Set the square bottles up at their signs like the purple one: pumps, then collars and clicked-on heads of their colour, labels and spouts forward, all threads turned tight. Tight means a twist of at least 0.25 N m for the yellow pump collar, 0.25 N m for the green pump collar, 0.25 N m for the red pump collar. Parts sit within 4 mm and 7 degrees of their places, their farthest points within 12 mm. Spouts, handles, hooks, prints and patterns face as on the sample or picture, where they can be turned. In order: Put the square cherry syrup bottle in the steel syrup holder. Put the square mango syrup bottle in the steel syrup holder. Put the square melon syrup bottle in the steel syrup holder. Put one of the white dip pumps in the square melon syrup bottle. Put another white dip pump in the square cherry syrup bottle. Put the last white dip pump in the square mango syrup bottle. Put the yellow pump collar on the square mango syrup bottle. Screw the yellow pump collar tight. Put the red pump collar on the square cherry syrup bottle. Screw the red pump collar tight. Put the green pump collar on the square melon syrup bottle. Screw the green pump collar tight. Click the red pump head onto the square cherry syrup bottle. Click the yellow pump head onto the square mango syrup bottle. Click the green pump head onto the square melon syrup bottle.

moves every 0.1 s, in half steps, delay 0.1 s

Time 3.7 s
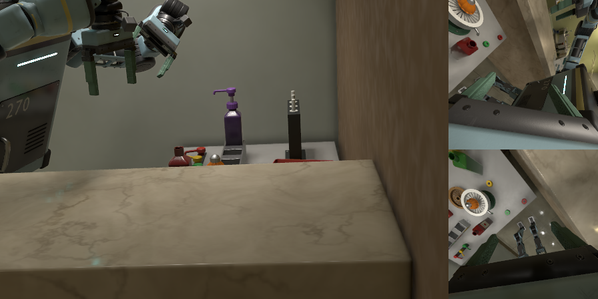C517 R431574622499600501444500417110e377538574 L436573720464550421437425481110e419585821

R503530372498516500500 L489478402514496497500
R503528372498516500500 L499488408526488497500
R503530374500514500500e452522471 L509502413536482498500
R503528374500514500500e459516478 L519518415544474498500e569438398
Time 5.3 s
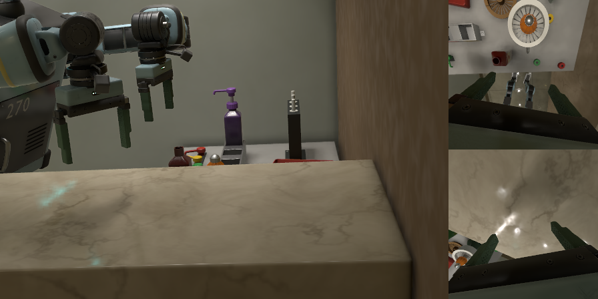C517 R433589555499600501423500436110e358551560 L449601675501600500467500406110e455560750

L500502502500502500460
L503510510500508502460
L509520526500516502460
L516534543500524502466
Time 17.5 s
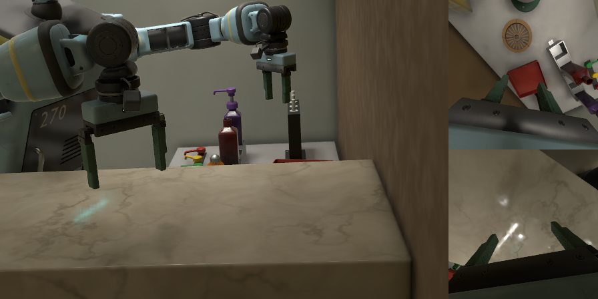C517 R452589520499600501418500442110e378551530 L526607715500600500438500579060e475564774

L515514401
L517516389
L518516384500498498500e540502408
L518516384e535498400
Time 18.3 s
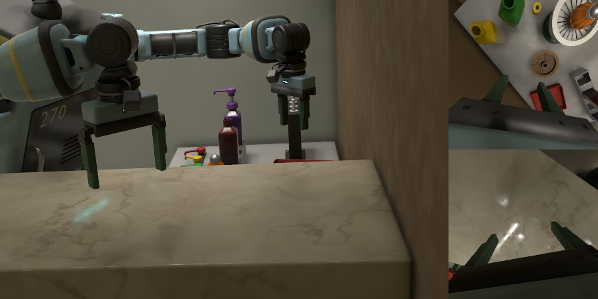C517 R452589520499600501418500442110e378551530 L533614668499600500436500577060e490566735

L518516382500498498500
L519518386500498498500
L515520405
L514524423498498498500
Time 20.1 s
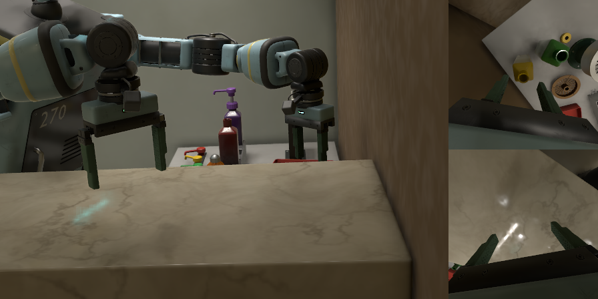C517 R452589520499600501418500442110e378551530 L538625635500600499434501575060e483568689

L502522502
L502536502
L502544500500500502500
L500540500
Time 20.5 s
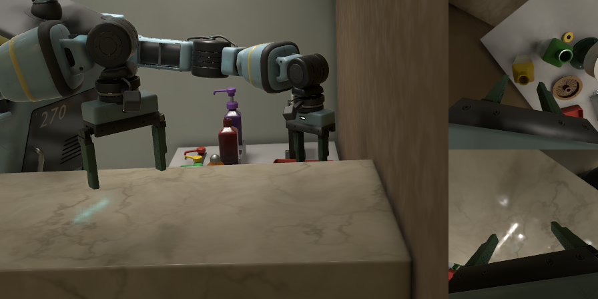C517 R452589520499600501418500442110e378551530 L539629635500600499434501575060e483570688

L500526498
L500514500
hold
hold
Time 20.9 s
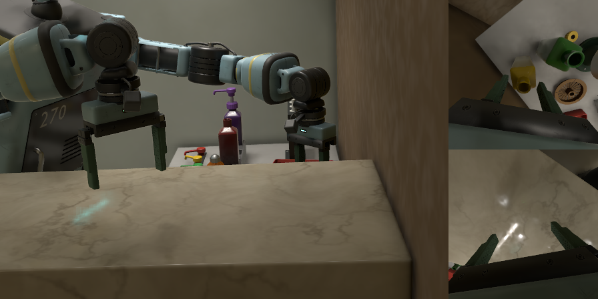C517 R452589520499600501418500442110e378551530 L538635635499600499434500575060e481573686

L502500500500500500461
hold
L500500500
hold
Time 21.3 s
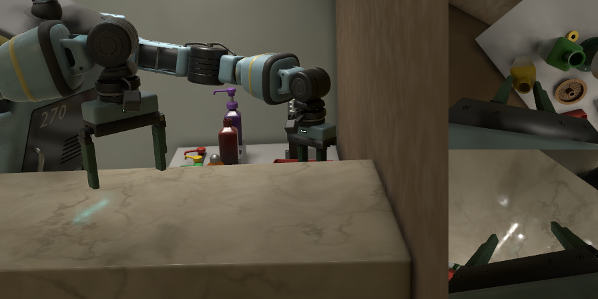C517 R452589520499600501418500442110e378551530 L539636635499600499434500575036e480573685

hold
L500500500500500500493
L500498500
L500488500500500500504
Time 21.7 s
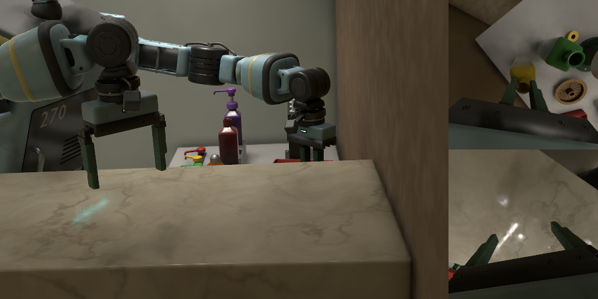C517 R452589520499600501418500442110e378551530 L539636635499600499434500575025e481573685

L500472502500498500500
L498446512500486500500e521472537
L496432529500474500500
L494444559500466500500
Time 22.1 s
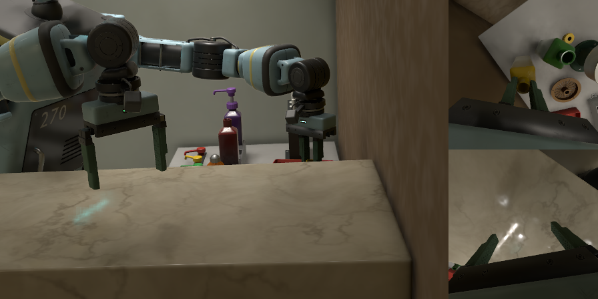C517 R452589520499600501418500442110e378551530 L538628637499600499429500571025e483571689

L493464582500460498500
L494474600500454500500
L491472608500448500500
L488470617500444500500e505492626
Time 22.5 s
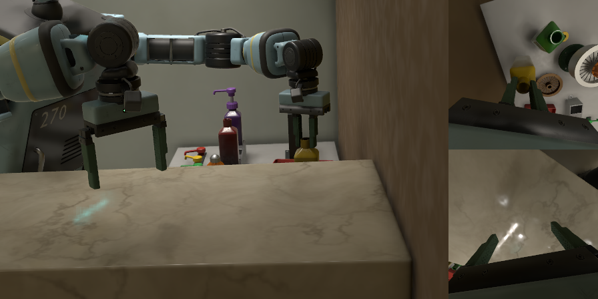C517 R452589520499600501418500442110e378551530 L537620655500600499411500545025e490569713

L486472619500444500500e497488622
L484472619498442500500e488490619
L476476618500442502500e478496616
L466478616500444502500e468496616
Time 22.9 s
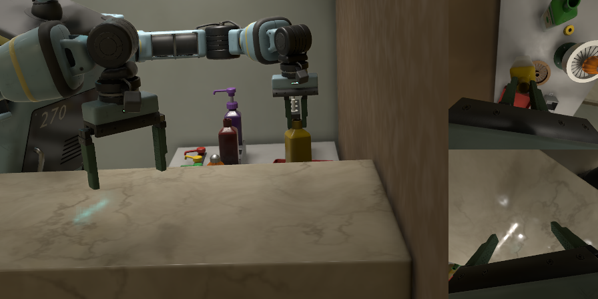C517 R452590520499600501418500442110e378551530 L534615680500600499400500504025e490567739

L453484612500444500500e459498613
L438492606500444500500e449500612
L425500597500442500500e440498607
L418506590500442500500e435498598
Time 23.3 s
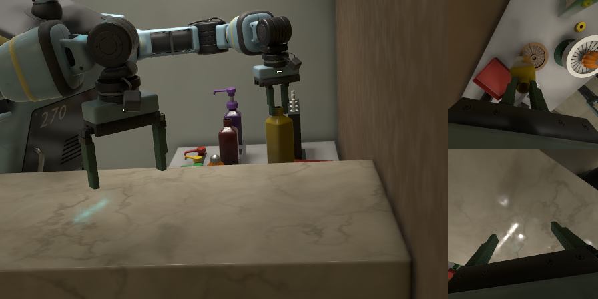C517 R452589520499600501418500442110e378551530 L523613704501600500407500463025e481567764

L411508585498444500500e425496597
L408510581498444502500e419492588
L408508579500444502500
L413506575500446500500
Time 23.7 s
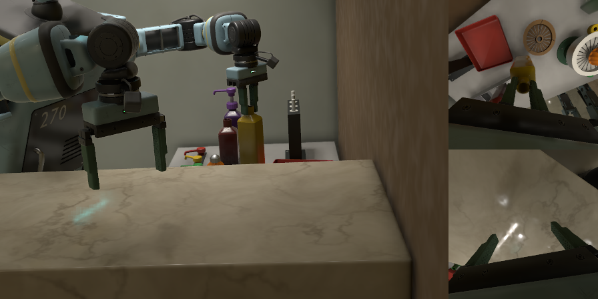C517 R452589520499600501418500442110e378551530 L503615722501600499431500427025e465566785

L421510570500452502500
L442510550500464502500
L467516527500476502500
L487514510500486500500
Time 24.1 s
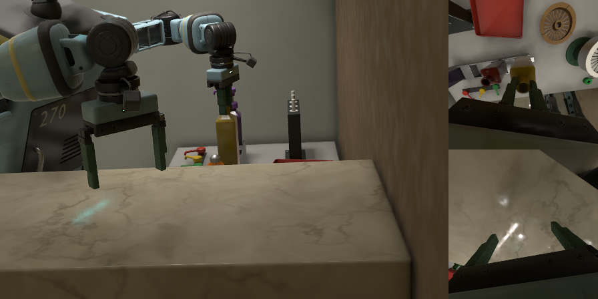C517 R452589520499600501418500442110e378551530 L488617735500600500458500409025e447563798

hold
L500498502
L500496500
hold
hold
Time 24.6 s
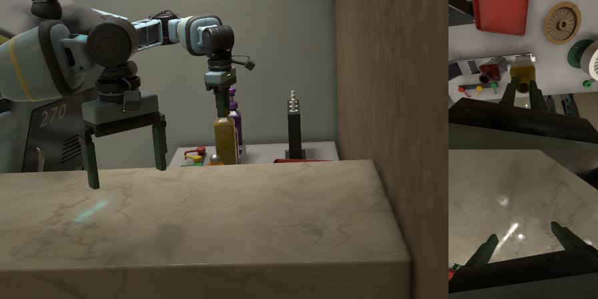C517 R452589520499600501418500442110e378551530 L488619736501600500462500408025e444562800

hold
L498500498500498500500
L498504498
L500506500
L500504500
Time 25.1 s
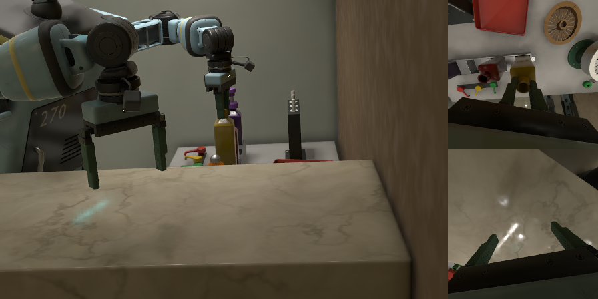C517 R452589520499600501418500442110e378551530 L487620736500600500462500407025e444562799

L500504500
L500506500
L500506500
L500506500
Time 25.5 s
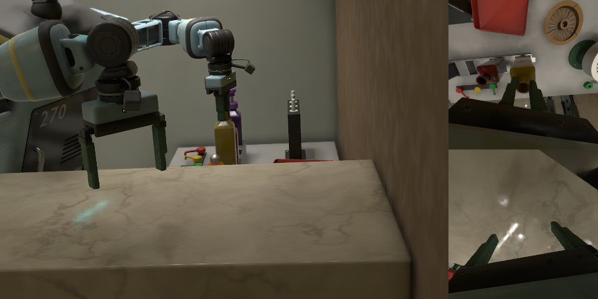C517 R452589520499600501418500442110e378551530 L488622736501600500462500407025e445562799

L498504500
hold
hold
hold
L500508498
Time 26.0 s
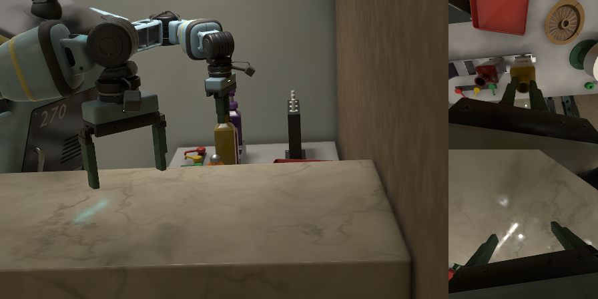C517 R452589520499600501418500442110e378551530 L487623736500600500462500407025e444562799

L500522498
L500534500
L500536500
L500528500
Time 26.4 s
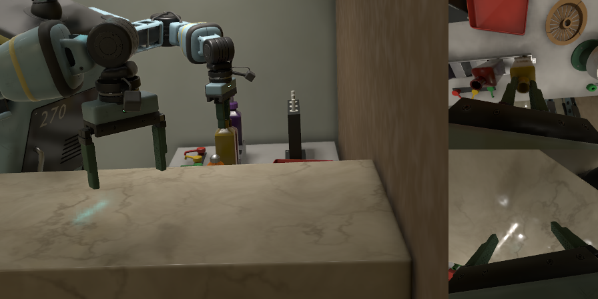C517 R452589520499600501418500442110e378551530 L487627736501600500462500407025e445563799

L500522500500500502535
hold
L498502500
L498500500
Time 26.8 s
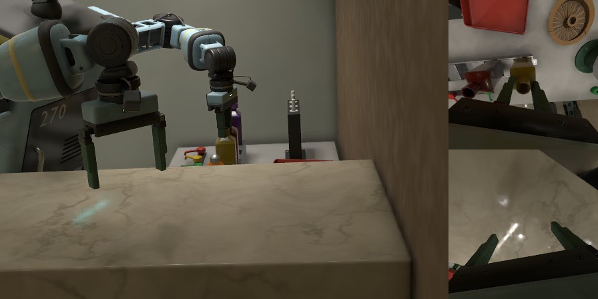C517 R452589520499600501418500442110e378551530 L488633736500600500462500407042e446564799

hold
hold
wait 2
L500486500
L500470500
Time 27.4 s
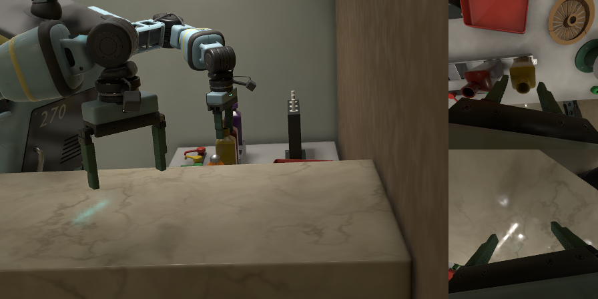C517 R452589520499600501418500442110e378551530 L487633736500600500462500407060e446564799

L500442500
L500418500
L500410502
L500412502
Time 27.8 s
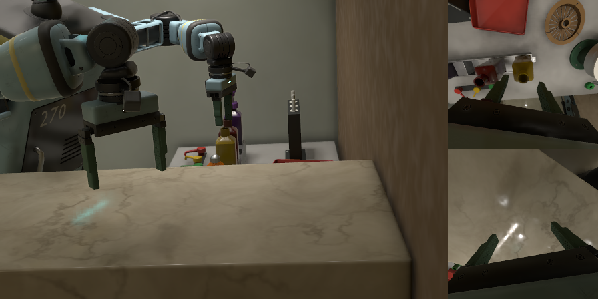C517 R452589520499600501418500442110e378551530 L487622736500600500462500407060e445562799

L500434500
L500462500
L502482500
hold
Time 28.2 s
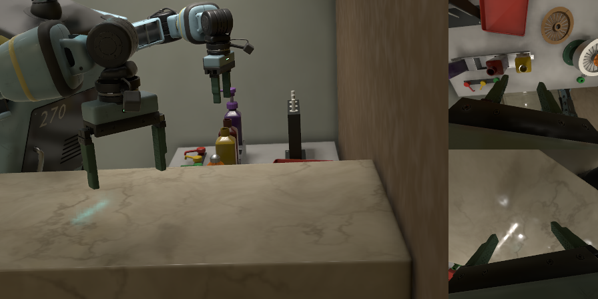C517 R452589520499600501418500442110e378551530 L487607736500600499462499407060e445561799

L500500500
hold
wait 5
B496499500
B484495500
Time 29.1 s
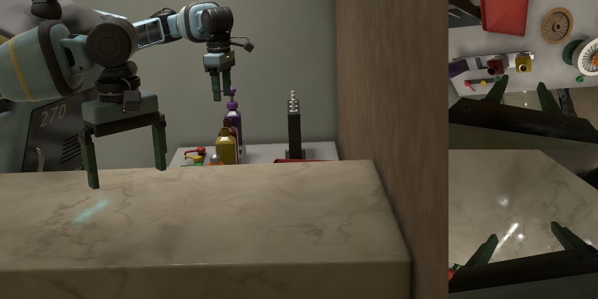C517 R452589520499600501418500442110e378551530 L487606736500600500462499407060e445561799

L496500501 B469490500
B459487500
B457487500
B465489500
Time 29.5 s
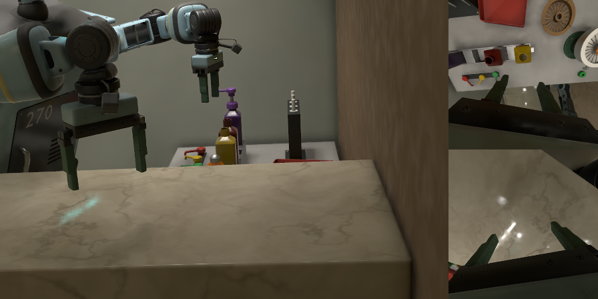C517 R440590521499600501418500442110e366551532 L476607737499600500462499407060e433561801

B480494500
hold
hold
hold
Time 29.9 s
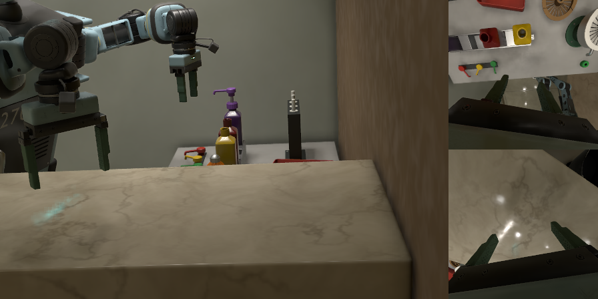C517 R428589523500600501418500442110e355551533 L464606739500600499462500407060e422561802

hold
hold
hold
hold
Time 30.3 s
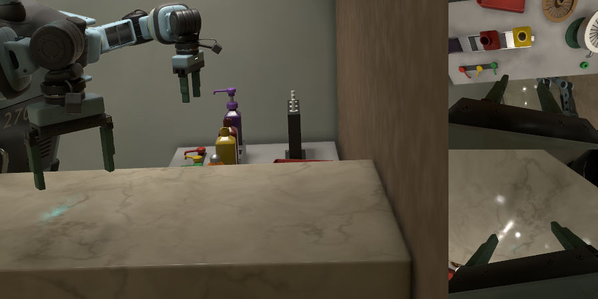C517 R430589523499600501418500442110e356551533 L465606739500600500462499407060e423561802

hold
hold
hold
L511502490
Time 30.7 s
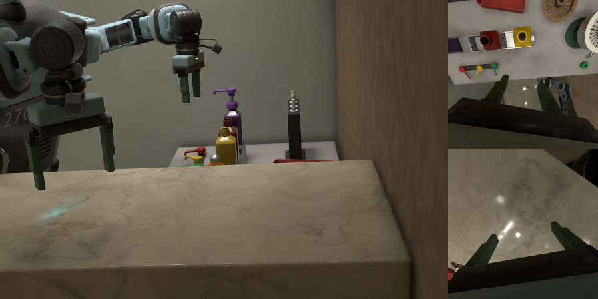C517 R430589523499600501418500442110e356551533 L465606739500600500462499407060e423561802

L525504478
L545506457
L564508441500498500500
L579510427
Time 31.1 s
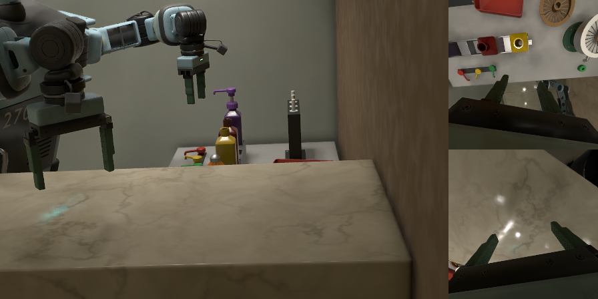C517 R430589523499600501418500442110e356551533 L471607734500600499462499407060e430563798

L588510419
L591510415500498498500e585518412
L589512413
L582510410
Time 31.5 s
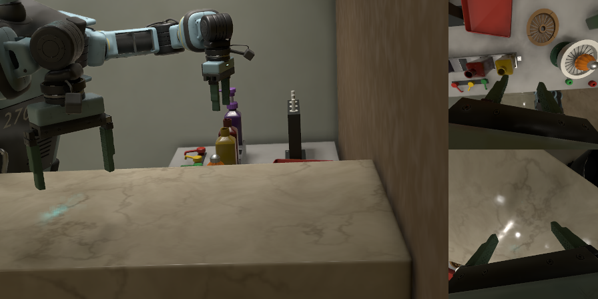C517 R430589523499600501418500442110e356551533 L489610717499600499464499407060e450568781

L578510404500498498500
L566512396
L553512390
L538512384502498498500e532496384
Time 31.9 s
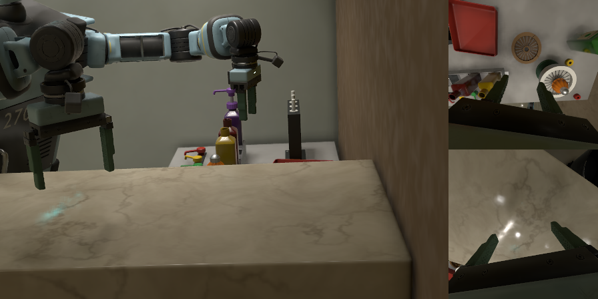C517 R430589523499600501418500442110e356551533 L506613696499600499465499406060e463571758

L526510379e524492382
L517510376e514494383
L511512377498498498500e504496382
L511510375
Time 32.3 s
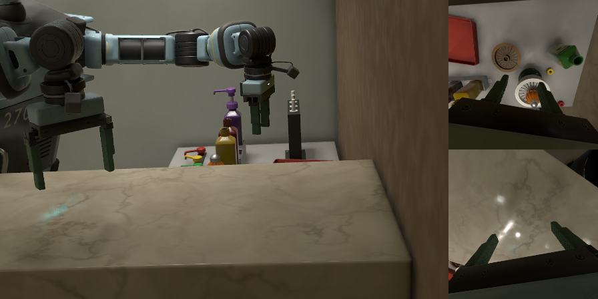C517 R430590523499600501418500442110e356551533 L512616670499600500466500406060e469570731

L509510378499498496500
L508518396
L508518412
L506522443
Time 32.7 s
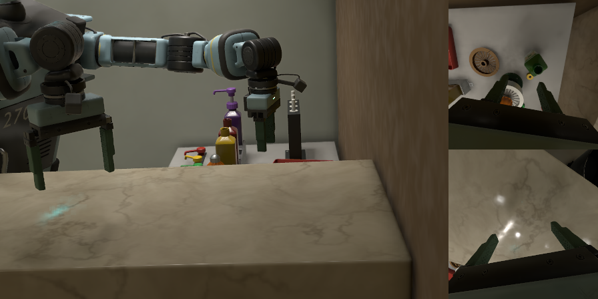C517 R430590523499600501418500442110e356551533 L514619644500600500467500406060e465569703

L504528473
L503522495
L502510500
L502500500
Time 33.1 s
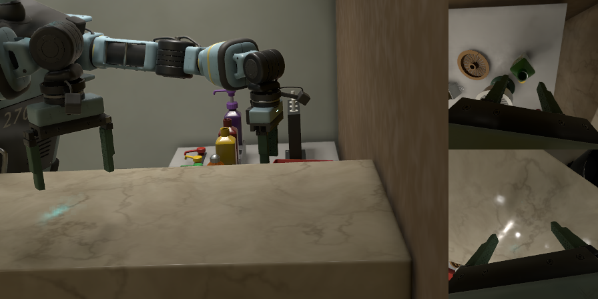C517 R430589523499600501418500442110e356551533 L514624636500600500467500406060e460569691

hold
hold
L500508502
L503520504
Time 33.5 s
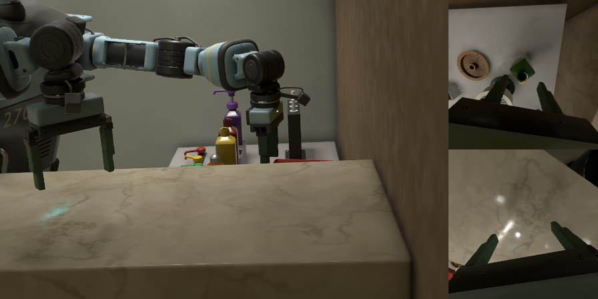C517 R430589523499600501418500442110e356551533 L515624636500600500467500406060e460569691

L502534502500498502500
L500544500
L500544500
L502534502498502500500
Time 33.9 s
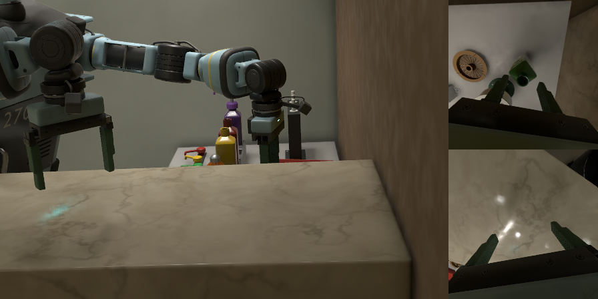C517 R430589523499600501418500442110e356551533 L515631637499600500468500405060e459572690

L500518500
L500508500500500500500
hold
hold
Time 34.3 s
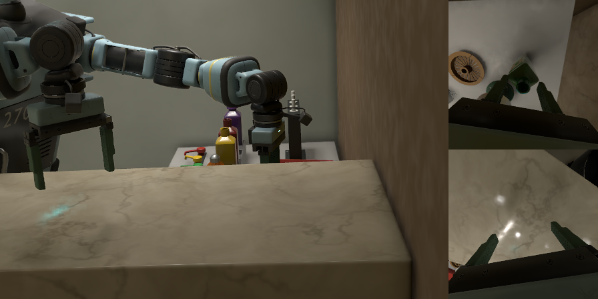C517 R430589523499600501418500442110e356551533 L515636637499600500467499405060e459575689

hold
hold
hold
L502498500
hold
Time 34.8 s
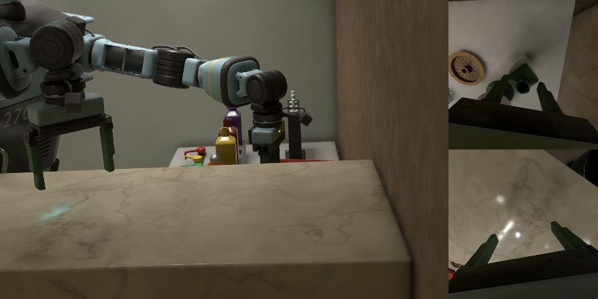C517 R430589523499600501418500442110e356551533 L515636637499600500468499405060e459575689

hold
hold
L500500500500500500460
hold
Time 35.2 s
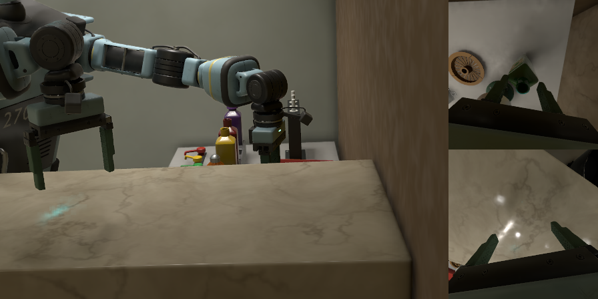C517 R430589523499600501418500442110e356551533 L515635637499600500467499405060e458574688

hold
hold
hold
hold
L500496500500500500493
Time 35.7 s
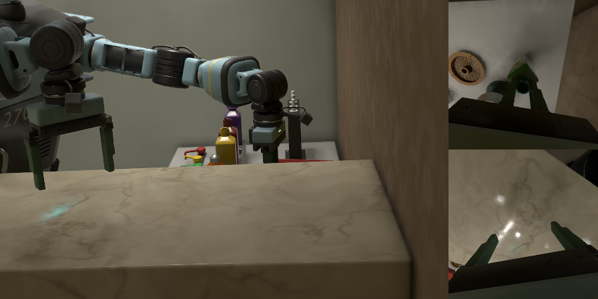C517 R430589523499600501418500442110e356551533 L515635637499600499467499405025e458574689

L500484500
L500462500500496500500
L500428500500486500500
L498398500500476500504
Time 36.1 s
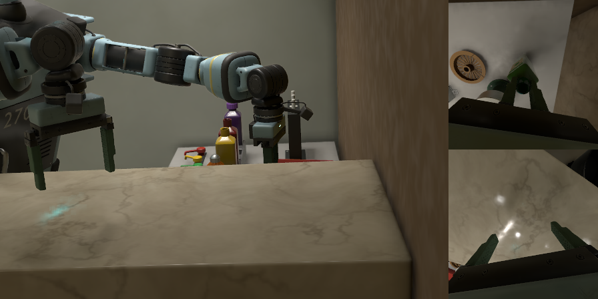C517 R430589523499600501418500442110e356551533 L515631637499600500470499405025e459573689

L498380500500468498500
L498374500500462498500e500432502
L499374504500460498500e495428493
L498376514500460500500e492432497
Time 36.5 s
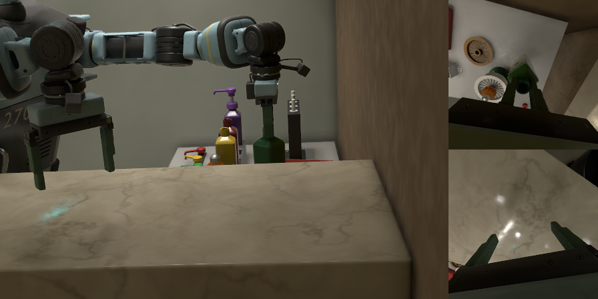C517 R430590523499600501418500442110e356551533 L515605637499600500495500400025e460561690

L494384533498462500500e506446531
L492400558500462498500e524464571
L488432576500466498500e534488600
L486464587500468500500e532498613
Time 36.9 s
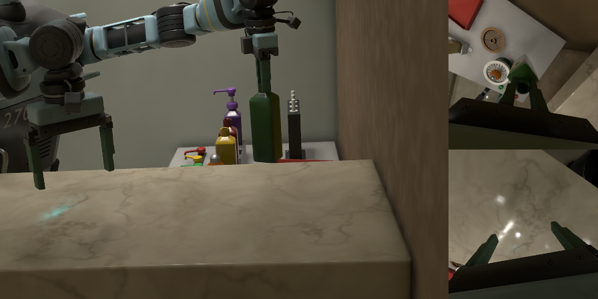C517 R430589523499600501418500442110e356551533 L514582646500600499524499403025e462549697

L485480599500466500500e524490628
L483488613500464500500e512478642
L479498624500462502500e498476646
L479500626500460502500e487488637
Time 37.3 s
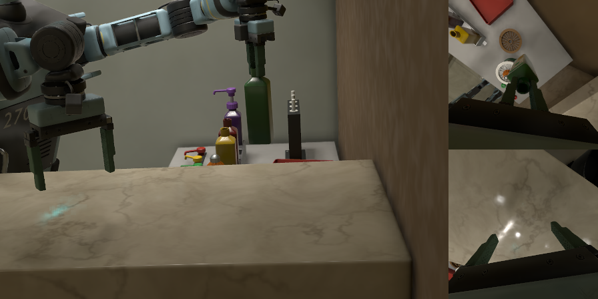C517 R430590523499600501418500442110e356551533 L510579668500600499549499413025e467547724

L481498622500460500500e482500620
L480498620500460500500e475514614
L480496620498462500500e468512607
L481498622498462500500e462514602
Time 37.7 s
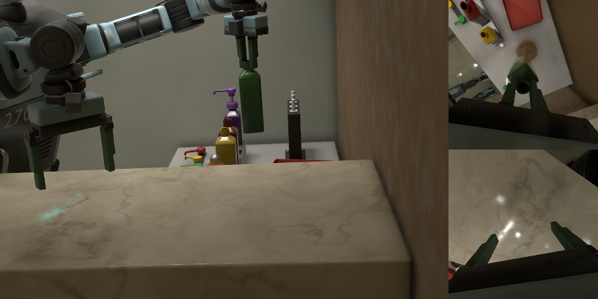C517 R430590523499600501418500442110e356551533 L506579695500600499573499431025e464547751

L481494622500460500500e455508595
L480500620500460502500
L481498622500460500500
L480494620500462500500
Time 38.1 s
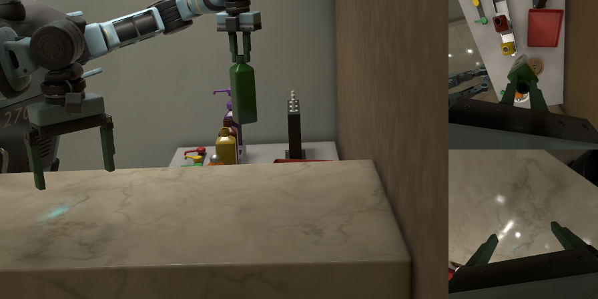C517 R430589523499600501418500442110e356551533 L502579719500600499588500453025e454550773

L480494620500462500500
L482494620500460500500
L482496620500460500500
L480496620498462500500
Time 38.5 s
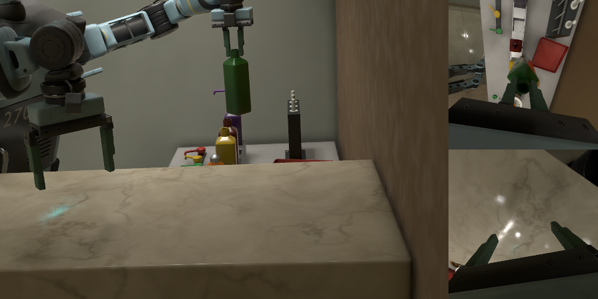C517 R430589523499600501418500442110e356551533 L498579749500600500599500485025e442554788

L480502618500462500500
L482510618500460500500
L484536605500460500500
L487566585500462500500
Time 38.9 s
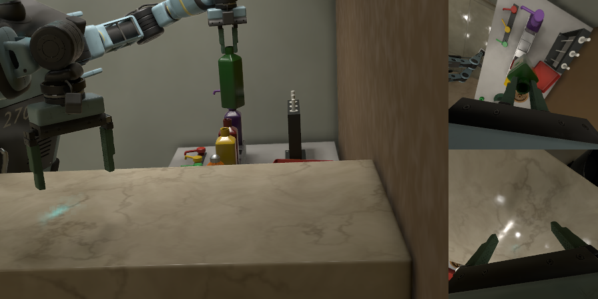C517 R430589523499600501418500442110e356551533 L493581775501600499599499515025e429559798

L490592560500462500500
L494606531500462500500e464520519
L497606510500464502500e477516511
L498598500500466502500e489510508
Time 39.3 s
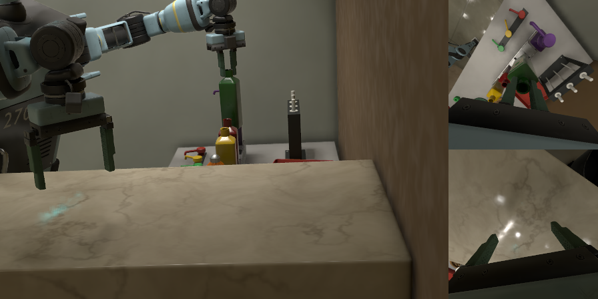C517 R430590523499600501418500442110e356551533 L492604787501600500590499543025e418563804

L499572496500474500500e495504505
L498548498500484500500e498502502
L500520498500492500500e502500502
L500502498e502500502
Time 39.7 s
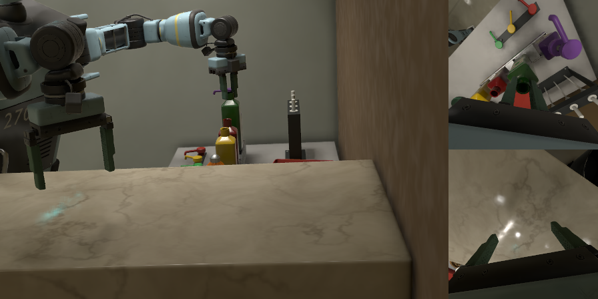C517 R430589523499600501418500442110e356551533 L492619787501600500581499558025e416565805

Le502500500
hold
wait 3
L496494499500498502500
L492496499
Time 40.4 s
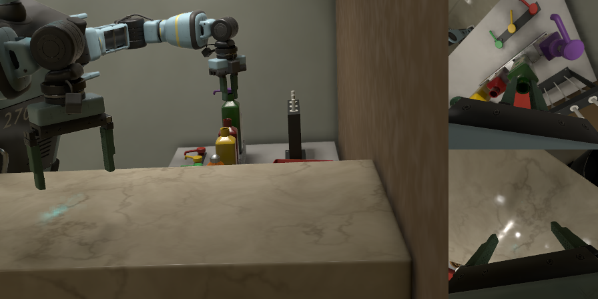C517 R430589523499600501418500442110e356551533 L492619787501600500581499559025e416565805

L494500501500498500500
L498502500
L500504500
L500504500
